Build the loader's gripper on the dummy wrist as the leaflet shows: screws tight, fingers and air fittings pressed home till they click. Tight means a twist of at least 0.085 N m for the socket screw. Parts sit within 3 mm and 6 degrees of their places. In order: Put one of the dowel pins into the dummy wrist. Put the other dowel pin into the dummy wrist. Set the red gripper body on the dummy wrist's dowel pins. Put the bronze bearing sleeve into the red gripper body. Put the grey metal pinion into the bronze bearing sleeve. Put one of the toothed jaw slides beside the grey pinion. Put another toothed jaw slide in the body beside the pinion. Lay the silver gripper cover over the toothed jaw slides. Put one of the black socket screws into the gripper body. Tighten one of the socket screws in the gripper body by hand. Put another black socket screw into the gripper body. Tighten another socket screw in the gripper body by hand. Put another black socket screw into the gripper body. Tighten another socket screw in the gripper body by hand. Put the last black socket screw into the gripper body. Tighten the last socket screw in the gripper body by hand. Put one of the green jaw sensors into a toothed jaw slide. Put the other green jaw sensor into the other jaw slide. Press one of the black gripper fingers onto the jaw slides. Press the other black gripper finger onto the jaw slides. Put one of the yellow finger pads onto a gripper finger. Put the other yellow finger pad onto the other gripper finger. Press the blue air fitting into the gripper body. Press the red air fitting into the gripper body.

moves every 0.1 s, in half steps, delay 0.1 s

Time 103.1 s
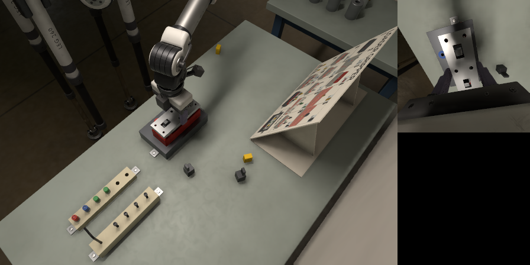C560 R480682372500600500573500431058e510610456

R498506501
R500506500
R502506499500498500500
R502508499
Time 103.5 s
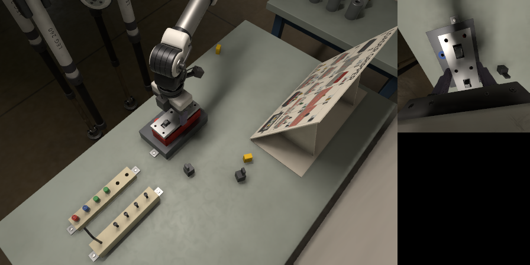C560 R480683372500600500573500432058e510611456

R502508499
R500510500
R500508500
hold
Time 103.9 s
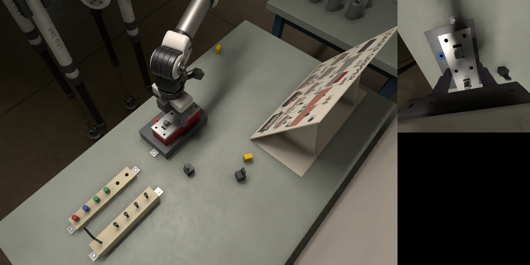C560 R480685372500600500573500432058e511612456

hold
R500500500500500500500
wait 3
R500500500500500500510
R500500500500500500509
hold
